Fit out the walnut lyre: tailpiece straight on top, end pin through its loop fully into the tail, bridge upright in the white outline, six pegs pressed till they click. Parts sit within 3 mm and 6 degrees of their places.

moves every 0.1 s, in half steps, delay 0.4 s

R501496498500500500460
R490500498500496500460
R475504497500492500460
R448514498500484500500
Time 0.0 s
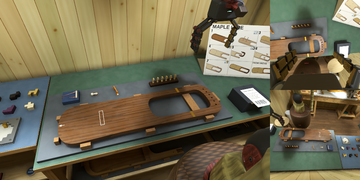C543 R573579401500600501598500520132e567467305

R421520498500476500500
R400526496500470500460
R393528496500468503460
R393530496500466503460
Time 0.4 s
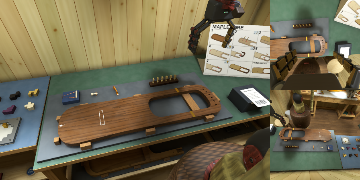C543 R567580401500600501597499526130e566467306

R395530497500466503460
R395530497500466503468
R395530497500466503500
R393530499500466503500
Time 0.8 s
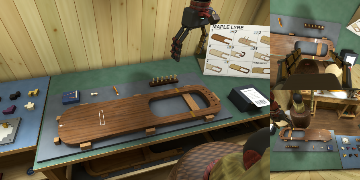C543 R542587401501600501587499550093e561468310

R393530499500468503500
R395530497500468503500
R395528497500466503500
R393528499500466503500
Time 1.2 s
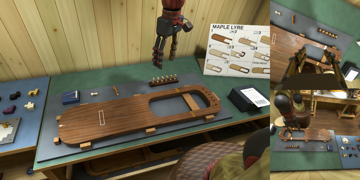C543 R522593400501600501574499567066e554471316

R393528499499466502500
R393530499499466502500
R393530499500466503500
R395530497500466503500
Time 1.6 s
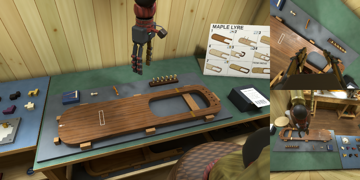C543 R499600400501600501556499583066e543476323

R396528498500466503500
R395528500500466503500
R395528500500466503500
R393530499500466503500
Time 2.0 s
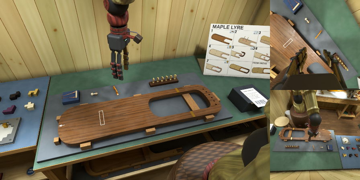C543 R476607400501600500534500594066e530482329

R393530499500468503500
R393528499500468503500
R395528500500466503500
R402532500500468503500
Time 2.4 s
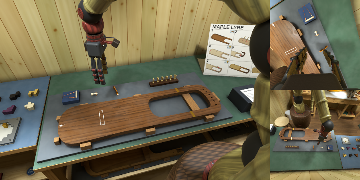C543 R453614399501600500509500600066e516492334

R412536500500472503500
R437536500500478503500
R461530500500486503500
R486522500
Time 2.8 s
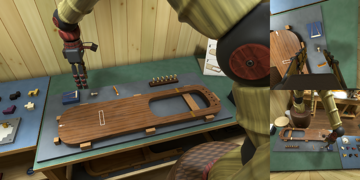C543 R431621399501600500486500599066e502504338

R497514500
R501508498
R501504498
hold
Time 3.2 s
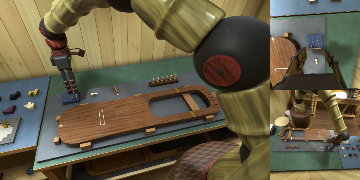C543 R420629399501600500475500597066e495513340

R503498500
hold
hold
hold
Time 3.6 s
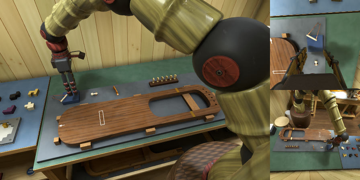C543 R420630399500600500475500597066e494514340

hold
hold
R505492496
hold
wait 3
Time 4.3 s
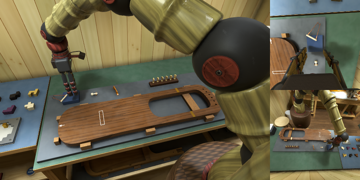C543 R420630399500600500475500597066e494513340

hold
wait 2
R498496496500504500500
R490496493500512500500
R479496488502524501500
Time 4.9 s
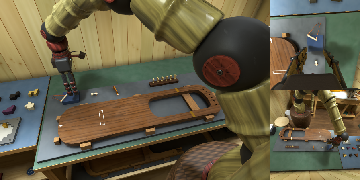C543 R420630399500600500475500597066e494513340

R470496487502534501500
R465498483500538503500
R465498483499538502500
R469496485500536500500
R473496486502532501500
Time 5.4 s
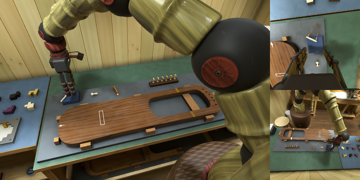C543 R417630398500600500487500599066e492515339

R479498488502524501500
R487496491500518503500
R493498495499510502500
R498498496500506500500
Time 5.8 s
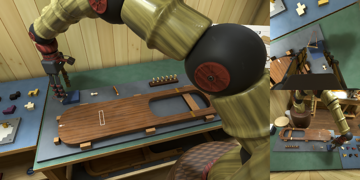C543 R409630394499600500517500598066e488518338

R500500497
hold
R504498498
hold
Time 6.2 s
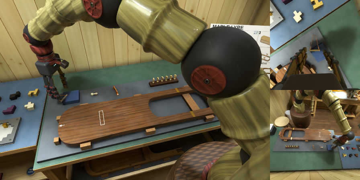C543 R406630393499600500527500596066e487520338

hold
hold
R502508497499502502500
R502518497
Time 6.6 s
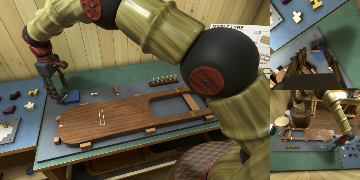C543 R406631393499600501527500596066e487520338

R504526498
R503524500
R504518498
R504510498
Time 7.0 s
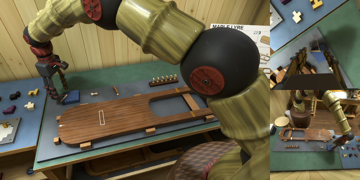C543 R406633393499600500528501596066e487521338

R504504498
hold
hold
R501496498500500500460
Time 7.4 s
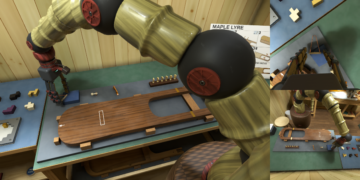C543 R406638393499600500528500596066e486523339

R501496498500500500460
R502496497500500500460
R504496498
hold
R503496500502500501460
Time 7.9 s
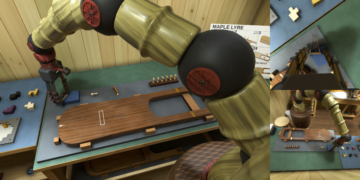C543 R406639393499600500528501596066e486524339

R503496500500500500460
R502496497500500500490
R502496497500500500490
R502496497500500500490
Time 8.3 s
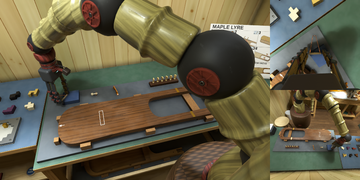C543 R406639393498600500528500596051e486523339

hold
hold
hold
hold
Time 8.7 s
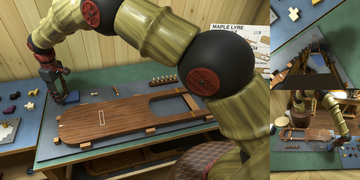C543 R406639393499600500528500596051e486524339

R504482498
R505468496
R511456488502496501500
R518458474500490500500
R532466447500480500500
R547478423500472500500
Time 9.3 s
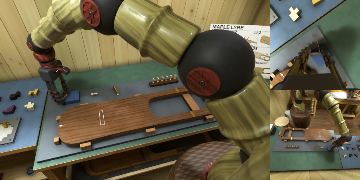C543 R406636393499600500528500596050e486522338

R556488410500466500500
R557492408500466497500
R556496410500466497500
R553498413498466499500
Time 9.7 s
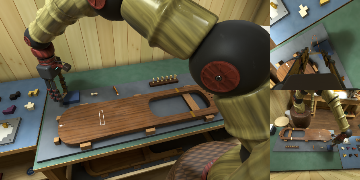C543 R412630383498600501515500599050e492510332

R548498424498470499500
R540498435498476499500
R529500455498482499500
R519504469500488500500
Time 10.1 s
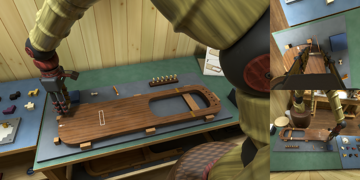C543 R424630364498600501489499599050e499498321

R511504484500494500500
R506504492
R505502496
R504502498
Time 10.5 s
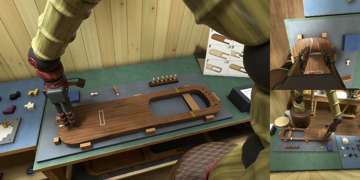C543 R430631353498600501475499597050e503494316

hold
hold
hold
R504504498
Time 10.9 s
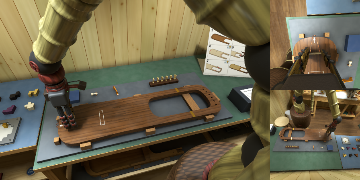C543 R431632353499600501474499597050e503494316

R507510497
R508512499
R507506500500500500513
R506502499
R504500498
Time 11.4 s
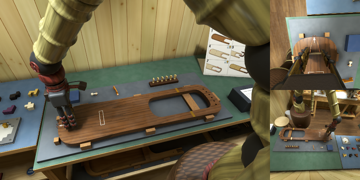C543 R431634353499600500474499597050e502495316

hold
hold
hold
R503496500
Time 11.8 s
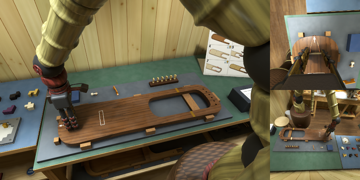C543 R432635353499600500474500597053e502496317

hold
hold
hold
R502482497
R503466502
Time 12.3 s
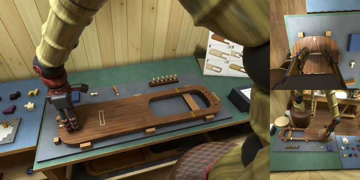C543 R432635353499600500474499597064e502496317

R506458523
R510464548500500500462
R513478580
R513488600
R515494608500498500500
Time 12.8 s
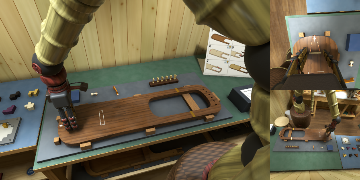C543 R432631354499600501474499597064e504493317

R517496609
R517498609
R516500606
R514516592
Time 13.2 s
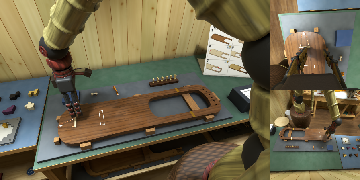C543 R435627375499600499474500597053e505496326

R512530574
R508536545
R505530521
R503522502
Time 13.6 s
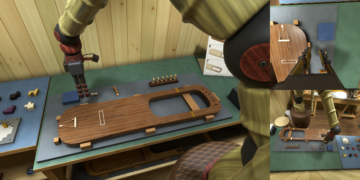C543 R437629397499600500474500596026e504503338

R504514498
R504506498
R503502500
R501500498
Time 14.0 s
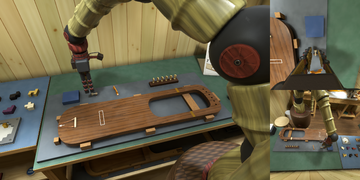C543 R438636404499600500473500596026e503509343

hold
hold
hold
R501504498
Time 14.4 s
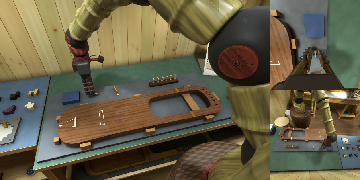C543 R438638404499600500474499596026e502510344

R501516498
R501522498
R501520498502502501500
R502514497
R502510497
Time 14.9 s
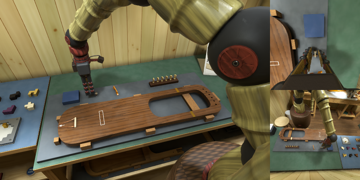C543 R438640404499600500473499596026e502511344

R501504498
hold
hold
R503496500499500502474
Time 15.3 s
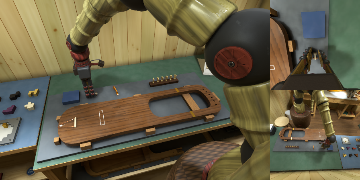C543 R438644404499600501474499597026e501513345

hold
hold
hold
R502496497
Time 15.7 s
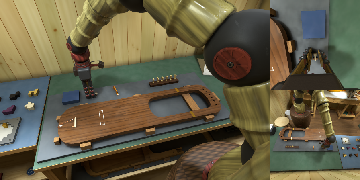C543 R438644404499600501474499597026e501513345

hold
hold
hold
hold
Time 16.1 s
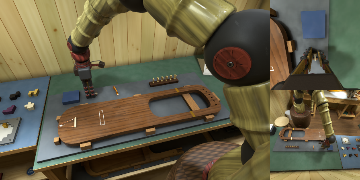C543 R438644404498600500474499597015e501513345

hold
hold
hold
R503480500
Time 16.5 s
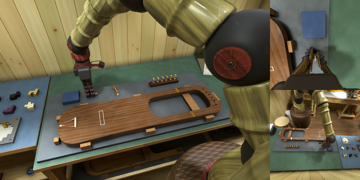C543 R438644404498600500474499597013e501513345

R501462496
R495442487
R487434469
R471446443
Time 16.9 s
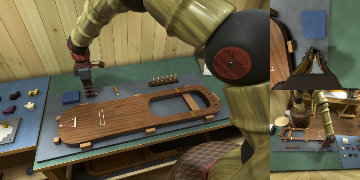C543 R438642404498600500474499597013e501513345

R457468419
R449488406
R446494406
R449498406
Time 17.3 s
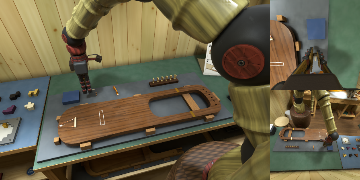C543 R433631395498600501474499597013e502506339

R449496406
R448496403
R448496403
R449498406
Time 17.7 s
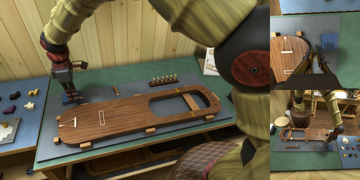C543 R423631378499600501474499597013e497504329

R451500412
R460512428498500499500
R472524446
R486532471
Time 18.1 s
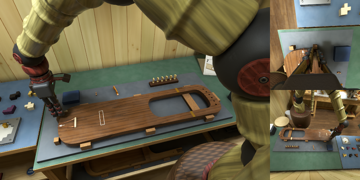C543 R410631355499600501474499597013e492504319

R500528490
R507520500
R509508501
R508502499
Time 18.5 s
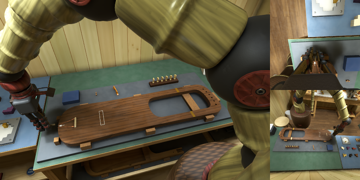C543 R405636346500600500474500597013e486508314

R507498497
hold
hold
hold
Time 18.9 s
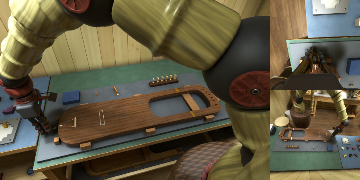C543 R406640346499600500474500597013e486509315

R503496500
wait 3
R507496500502500501500
R512494501
R513494502
R513494502
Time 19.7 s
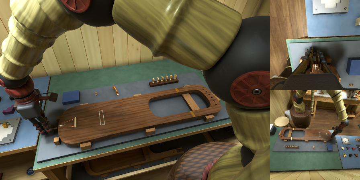C543 R406640346499600500474500597013e486509315

R513496502
R513496502
R516496501
R514494500
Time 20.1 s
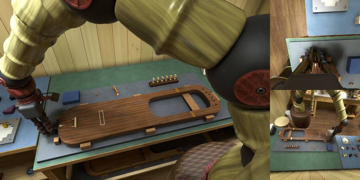C543 R408640347499600501474499597013e487508315

R510496500
hold
hold
hold
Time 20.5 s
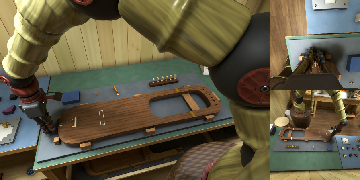C543 R410640347499600500474499597013e489506315

R503496500502500501510
R503496500502500501509
hold
hold
hold
